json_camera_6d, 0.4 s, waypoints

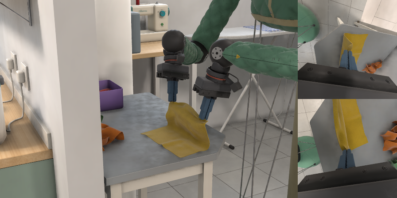R 84 -2 1535, -3 99 -11, -88 -8 -47, 2. L 174 52 1355, -25 92 31, -88 -8 -47, 2. Base. Camera 560, -2 -96 -30
{"right": {"position": [0.084, -0.002, 1.535], "rotation": [0.471, -0.083, -0.878, -0.882, -0.081, -0.465], "gripper": 0.002}, "left": {"position": [0.174, 0.052, 1.355], "rotation": [0.403, 0.393, -0.827, -0.881, -0.079, -0.467], "gripper": 0.002}, "base": [0.000, 0.000, 0.000]}

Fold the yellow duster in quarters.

{"right": {"position": [0.086, 0.001, 1.538], "rotation": [0.468, -0.083, -0.880, -0.883, -0.073, -0.463], "gripper": 0.000}, "left": {"position": [0.178, 0.055, 1.358], "rotation": [0.404, 0.394, -0.825, -0.882, -0.071, -0.466], "gripper": 0.001}, "base": [0.000, 0.000, 0.000]}
